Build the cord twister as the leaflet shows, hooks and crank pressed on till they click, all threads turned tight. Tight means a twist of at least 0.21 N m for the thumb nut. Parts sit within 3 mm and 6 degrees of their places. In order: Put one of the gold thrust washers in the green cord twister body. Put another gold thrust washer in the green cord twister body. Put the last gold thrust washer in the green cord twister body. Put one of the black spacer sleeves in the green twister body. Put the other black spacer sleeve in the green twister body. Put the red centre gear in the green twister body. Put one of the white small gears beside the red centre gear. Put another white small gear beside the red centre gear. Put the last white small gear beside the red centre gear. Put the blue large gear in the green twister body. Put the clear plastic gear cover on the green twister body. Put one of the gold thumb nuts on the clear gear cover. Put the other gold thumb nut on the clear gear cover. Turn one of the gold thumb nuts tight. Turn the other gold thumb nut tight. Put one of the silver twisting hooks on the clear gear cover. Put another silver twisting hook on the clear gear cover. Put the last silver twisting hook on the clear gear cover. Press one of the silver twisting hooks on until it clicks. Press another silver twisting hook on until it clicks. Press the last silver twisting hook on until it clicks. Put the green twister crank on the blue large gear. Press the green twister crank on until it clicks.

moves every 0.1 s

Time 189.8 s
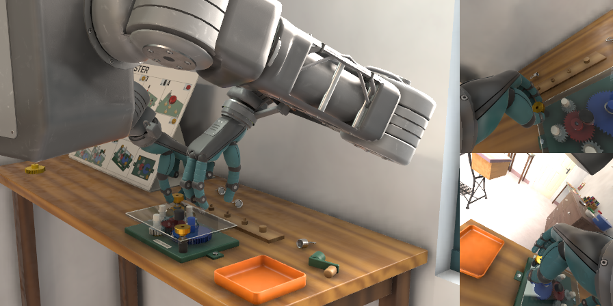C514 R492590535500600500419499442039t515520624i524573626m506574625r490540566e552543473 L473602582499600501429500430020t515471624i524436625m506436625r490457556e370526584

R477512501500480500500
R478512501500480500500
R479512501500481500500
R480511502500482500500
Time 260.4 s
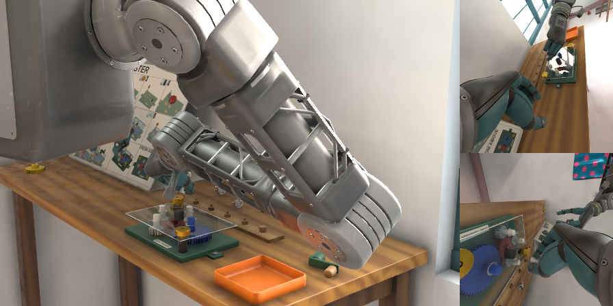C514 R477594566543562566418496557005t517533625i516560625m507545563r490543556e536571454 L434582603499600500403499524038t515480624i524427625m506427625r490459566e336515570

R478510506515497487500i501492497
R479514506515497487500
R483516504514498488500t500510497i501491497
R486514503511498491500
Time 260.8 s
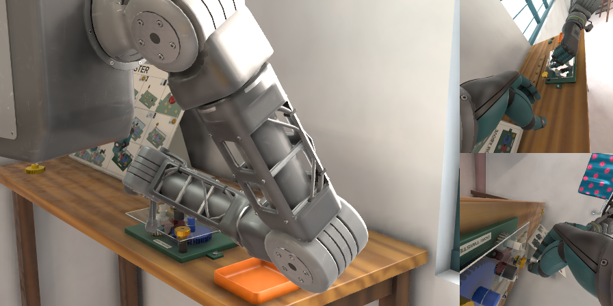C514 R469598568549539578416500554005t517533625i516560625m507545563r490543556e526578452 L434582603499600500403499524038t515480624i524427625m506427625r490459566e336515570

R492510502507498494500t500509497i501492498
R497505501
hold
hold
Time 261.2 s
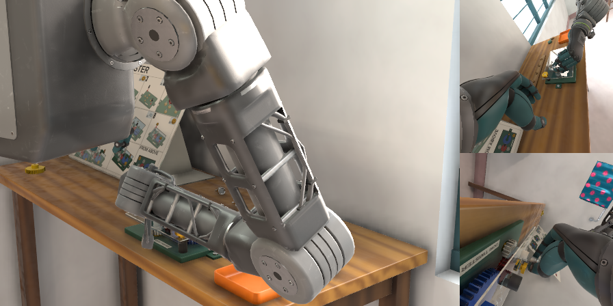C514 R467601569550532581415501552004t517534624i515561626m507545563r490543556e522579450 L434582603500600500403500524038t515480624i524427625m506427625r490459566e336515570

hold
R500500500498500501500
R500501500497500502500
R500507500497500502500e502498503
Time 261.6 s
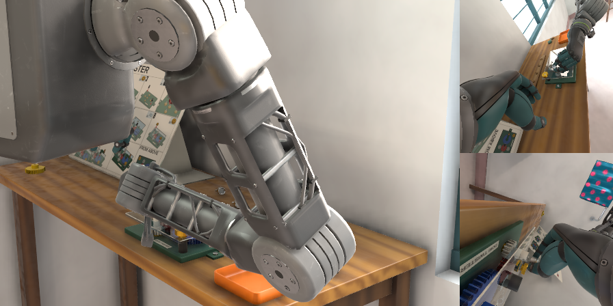C514 R466601569549534580415501552004t517534624i515561626m507545563r490543556e523579451 L434582603500600500403499524038t515480624i524427625m506427625r490459566e336515570

R500513500e499500501
R500511500
Ri502490497
hold
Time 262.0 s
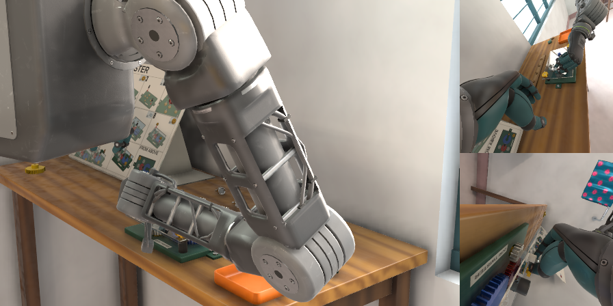C514 R466604569549535580415501552004t516533624i516560626m507545563r490543556e523579451 L434582603500600500403499524038t515480624i524427625m506427625r490459566e336515570

Rt502511497i502488496
Rt503513496i502486495
Lt499503501i499495502m499504498
Lt499513502i497484502m499517487
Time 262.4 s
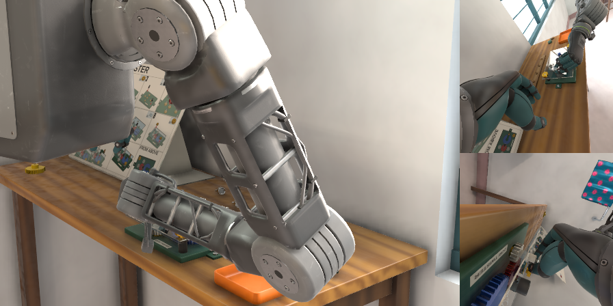C514 R466604569549535580415501552004t516533624i516560625m507545563r490543556e523579451 L434582603500600500403500524041t515482625i523423627m506430624r490459566e336515570

Ri502487496 Lt500524500i496475500m499528467
Lt500527498i493475497m500523459
Lt500520497i494484496m501511466
Lt500510498m501503486
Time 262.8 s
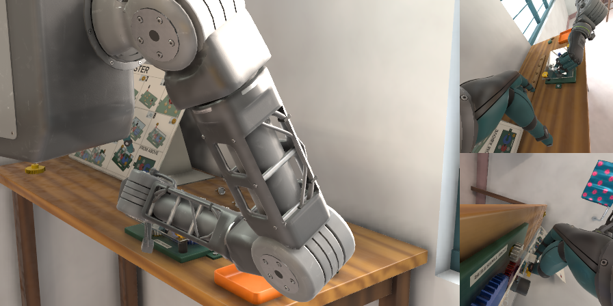C514 R466604569549535580415501552004t516533624i516560625m507545563r490543556e523579451 L434582603500600500403500524068t515509624i516397625m506457581r490459566e336515570

Lm501501494
Li500499500m500499497
Lm500499497
Rt502515496i502485495
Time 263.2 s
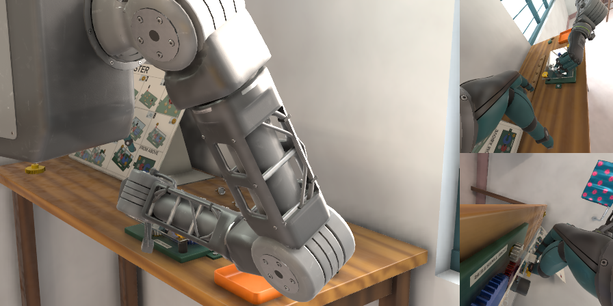C514 R466604569549535580415501552004t516533624i516560625m507545563r490543556e523579451 L434582603500600500403500524072t515512623i515394624m506456575r490459566e336515570

Rt503517495i503484494
Rt502513496i502487495
Rt501504499i501496499
Rt500499500i500501500
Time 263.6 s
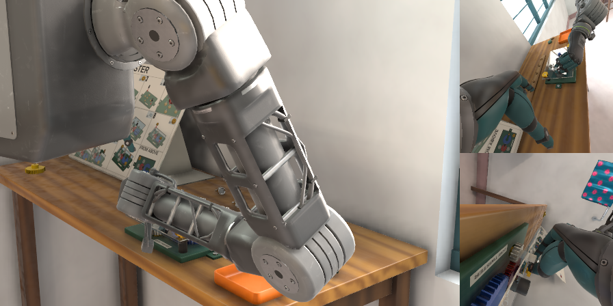C514 R466604569549535580415501552005t516533625i516560625m507545563r490543556e523579451 L434582603500600500403500524072t515512623i515394624m506456575r490459566e336515570

Rt500497500i500503500
Rt500495500i499505500
Rt500492500i499508500m500499505r500498504
Rt500495500i500506500m500499504r500499505
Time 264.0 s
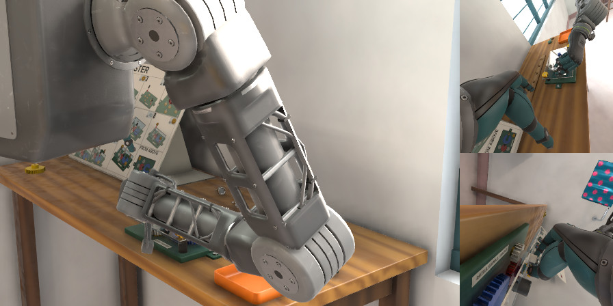C514 R466605569549536579415501552015t516526625i515567626m507544565r490541558e523579451 L434582603500600500403499524072t515512623i515394624m506456575r490459566e336515570

Rt499498500i500503500m500499507r500500506
Rr500499506
Rm500501504
R499498499m500500502r500499503 L502501500t500490502i500505502
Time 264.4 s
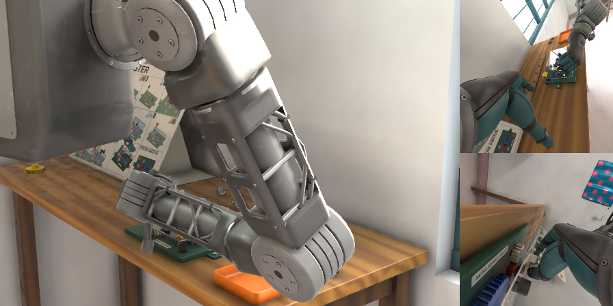C514 R466605569549536579415501552016t515525625i515569626m507544571r490540565e523579451 L434582603500600500403499524072t515512623i515394624m506456575r490459566e336515570

R497490494m499500502 L510504502498498500500t500483502i500511502
R495481487499500501500m499500502 L519507503496496500500t500485501i500511501
R500476481496502504500m500500502 L526509503495495500500t500490500i500512500
R508477477493504507500m500500502 L528510503495495500500t500491499i500511499
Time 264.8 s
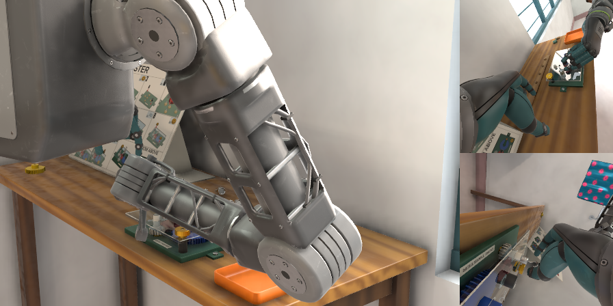C514 R466597563549540577416500554016t515525625i515569626m506544573r490540566e525578450 L442585604500600495402501518046t515494625i515410625m506456575r490459566e341518573

R515477473489505510500 L528511504495495500500t500488500i500512500
R519478470487505512500 L528511504495495500500t500488500i500513500
R522478471486505513500 L527511504495494500500t500489500i500513500e524507511
R523480473486506513500 L527510503495494500500t500491500i500512500e524506510
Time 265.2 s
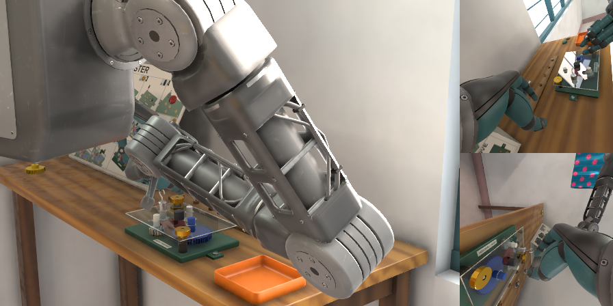C514 R473589551545561565420496559016t515525625i515569626m506543574r490540566e533575444 L453589606500599487401501511024t515480625i515426625m506456575r490459566e351522578

R525482476486506512500 L527510504495494500500t500500499i500503500e526507510
R528485480486506512500 L527511504495495500500t501489497i501512497m500500498r500500498
R532487484486506513500 L528511504495495500500t500498499i500503499m500500499r500501500
R534489489486506513500 L528510503495495500500t501487498i501513497m500500498r500500499
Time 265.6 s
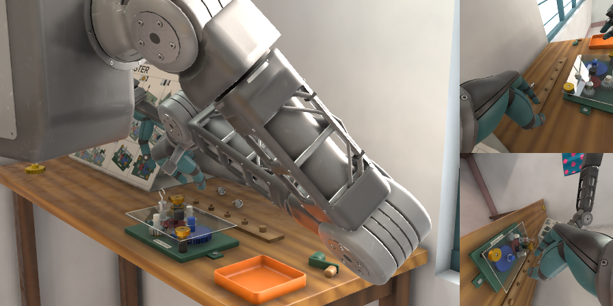C514 R484584542537579548426495567016t515525625i515569626m506543574r490540566e542568439 L465593607501598480400502503013t515473623i516435624m506457573r490460565e361525581

R537493493486505513500 L527510504495494500500t500502502i499496502m500500501r500500501
R540495497486505513500 L527511504495494500500t500494499i500506499m500500499r500499500
R543497500486506513500 L527511504495494500500t499506502i499493502m500500502r500500501
R544498502486506513500 L528511503495495500500m500500501
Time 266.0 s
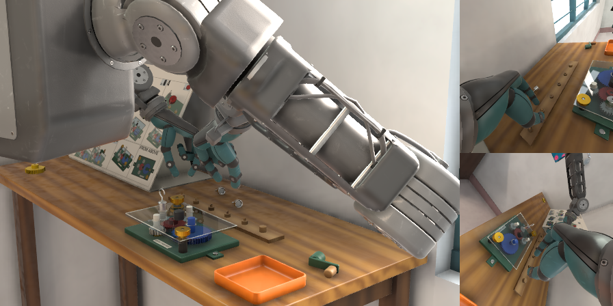C514 R501583540525593529432496573016t515525625i515569626m506543574r490540566e551559436 L476598608503596472400501495011t515472624i515435625m506457574r490460566e372529583

R544499503486506513500 L527510504495495500500t500505501
R544499503486505513500 L527511504495495500500
R543499502486505512500 L527511504495494499500e528506499
R542499502487505512500 L527511504495494500500
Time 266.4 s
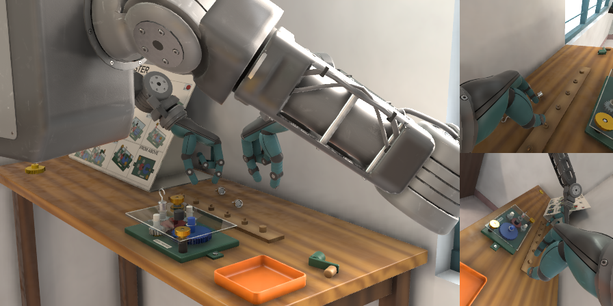C514 R518582540509599509438499578016t515525625i515569626m506543574r490540566e557552435 L487602609506594465401501488016t515475624i515432626m506457574r490460566e384533583

R534499502490505510500 L527510504495494500500
R525500501492503508500 L527511503495495500500
R513500500 L525510503495495500500
R504500500498501501500 L522508503496496500500
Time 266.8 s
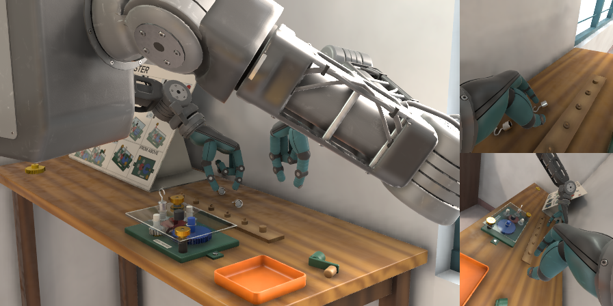C514 R526582540500600499441500581016t515525625i515569626m506543574r490540566e558549436 L498606611508591459402500481016t515475624i515432626m506457574r490460566e398537581

L513505502498497500500
R499500500500500500500
hold
hold
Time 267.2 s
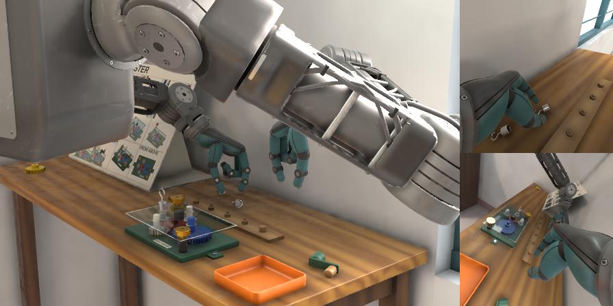C514 R526582540500600499441501581016t515525625i515569626m506543574r490540566e558549436 L500607611509590458402499479016t515475624i515432626m506457574r490460566e402538579

L505507494
L509514489
L508518488
L505516493
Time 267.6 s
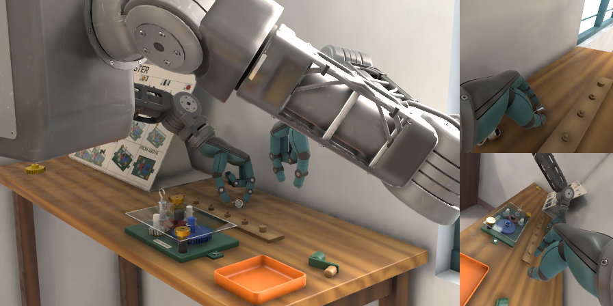C514 R526582540500600499441501581016t515525625i515569626m506543574r490540566e558549436 L503612607509590458402499479016t515475624i515431626m506457574r490460566e404540578

L502510498
hold
L500501499
Lt499495500i500505500
hold
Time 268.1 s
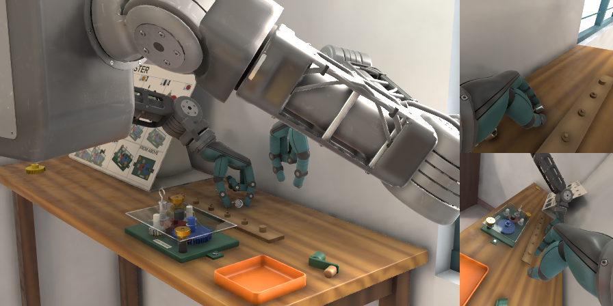C514 R526582540500600499441501581016t515525625i515569626m506543574r490540566e558549436 L503614607509590458402500479014t515473625i515433626m506457574r490460566e405541577

Lt499495500i500506500
Lt499495500i500506500
Lt499495500i500506500
Lt499494500i500506500
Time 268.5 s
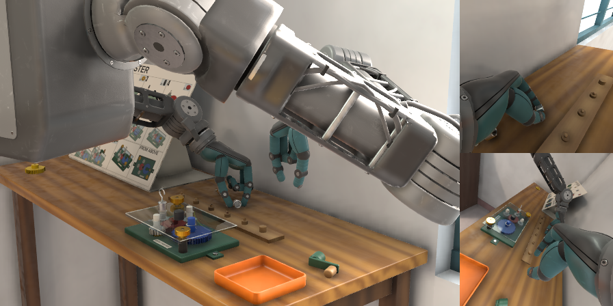C514 R526582540500600499441501581016t515525625i515569626m506543574r490540566e558549436 L503614607509590458402499479007t516470625i515440626m506457574r490460566e405541577

Lt499496500i500504500
Lt500492497i501508497m500500499r500500499
Lt501485495i503515494m500500497r500500497
Lt501480493i503519492
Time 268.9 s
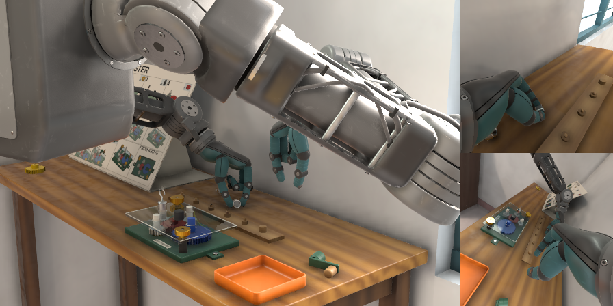C514 R526582540500600499441501581016t515525625i515569626m506543574r490540566e558549436 L503614607509590458402499479005t516469625i516442626m506456573r490460565e405541577

Lt501480493m500500497r500500497
Lt501480493i503518493m500500497r500500497
Lm500500497
Lm500500497r500500497
hold
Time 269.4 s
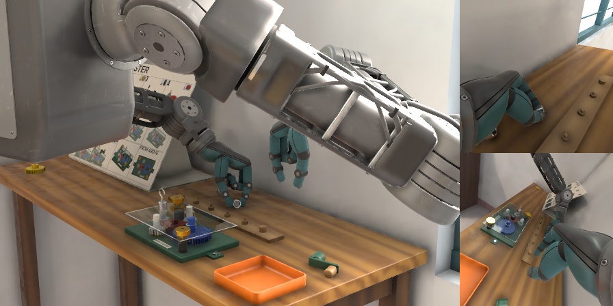C514 R526582540500600499441501581016t515525625i515569626m506543574r490540566e558549436 L503614607509590458402499479004t516468624i516442626m507456568r490460560e405541577

L500499499m500500497r500499497
L499491497503500500500
L496483494506501500500t501483495i503516494m500500497r500499498
L490479489511502500500t501489497i502511496m500500497r500499498e467479515
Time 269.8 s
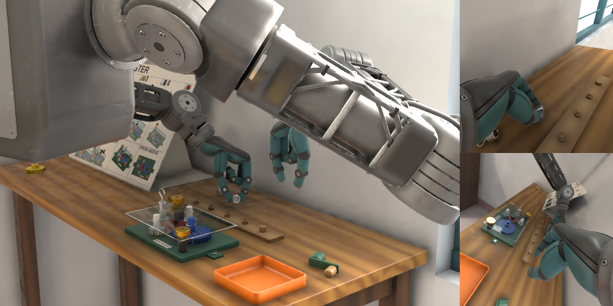C514 R526582540500600499441501581016t515525625i515569626m506543574r490540566e558549436 L502610606508593463402500480004t515468624i516442626m507456565r490458557e401539579

L486482482516503500500t500491498i501509497e463473516
L484484476519503500500t501489497i502511497m500499498r500499499
L484485474520503500500t501486496i502513496
L484485474519504500500t502484495i503515495
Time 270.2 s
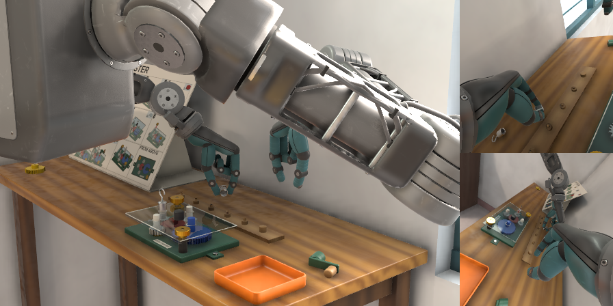C514 R526582540500600499441501581016t515525625i515569626m506543574r490540566e558549436 L495603597507599490401505484005t515468625i516442626m507455562r490457555e387527585

L484485474519504500500t502483494i503516493
L484486475519504500500t502481494i503518493
L484486475520503500500t502481493i502519492
L484486476520503500500
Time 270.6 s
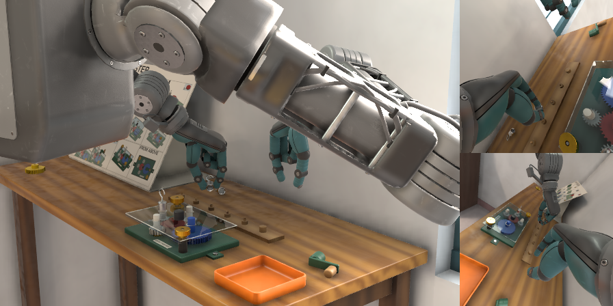C514 R526582540500600499441501581016t515525625i515569626m506543574r490540566e558549436 L489598588507598517401508491004t516467624i516442626m507455562r490457555e378522586

L485486476520503500500
L485486477520503500500
L484486477521503500500
L484487477521503501500e494504498
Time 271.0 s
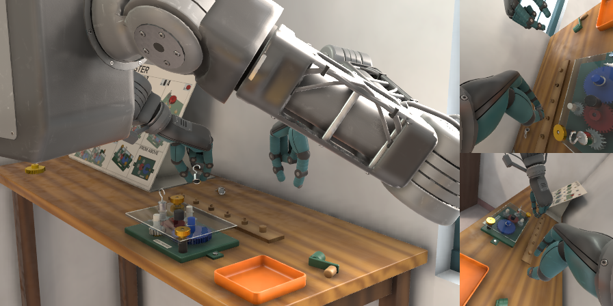C514 R526582540500600499441501581016t515525625i515569626m506543574r490540566e558549436 L483592581508591540401510497004t516467624i516442626m507455562r490457555e371525584

L484488477520503501500e497503499
L485491478520504500500e500505498
L485494478520504500500
L485498478520503501500
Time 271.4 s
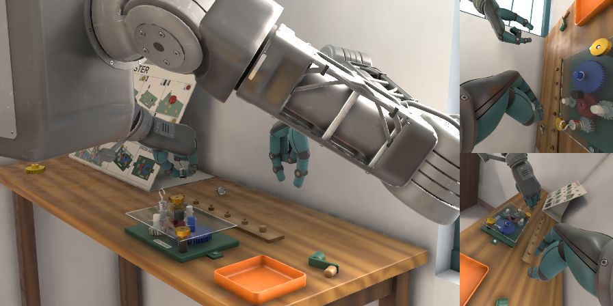C514 R526582540500600499441501581016t515525625i515569626m506543574r490540566e558549436 L476587571510574566401509506004t516467624i516442626m507455562r490457555e370527583

L486503479520503501500
L487507481520503500500
L487511482521503500500
L487515483521503500500t502484495i503516494e514521494
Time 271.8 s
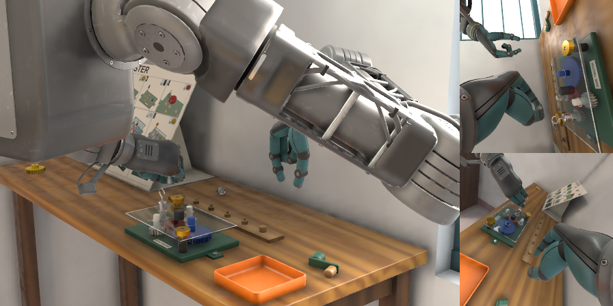C514 R526582540500600499441501581016t515525625i515569626m506543574r490540566e558549436 L471590564513552584401505512004t516467624i516442626m507455562r490457555e373535581

L488519483520503500500t502490497i502511496r500499500
R500500500 L489522485520503500500t502488497i502513496
L490524486519503500500t501486496i502515495
L492521488516502500500t500491498i501509497
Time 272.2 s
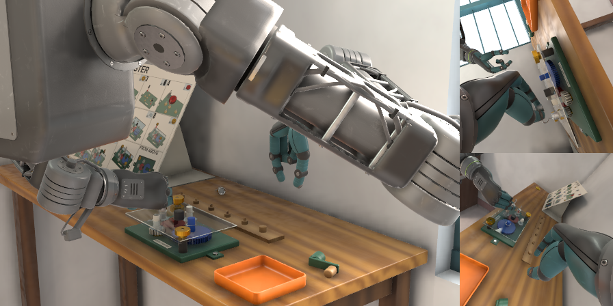C514 R526582540500600499441501581016t515525625i515569626m506543574r490540566e558549436 L466598559517528594402501518005t516468624i516442626m507455562r490456555e378544578

L494516491511501500500t501489497i502511496
L497508496506501501500t501490497i502510496e501510494
L499503499i502509497
Li501509497
